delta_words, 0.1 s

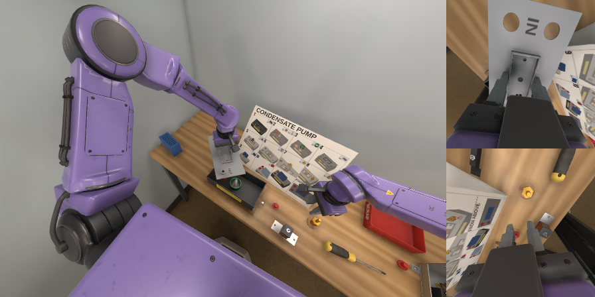R 326 560 154, 0 100 0, -1 0 -100, 26. L 9 548 395, 0 100 1, 98 0 21, 48. Base. Camera 688, 0 80 60, 100 0 0

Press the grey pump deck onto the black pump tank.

R right 0 tipaway 0 L right 23 down 6 near 47 ccw 18 close 10 B500500500
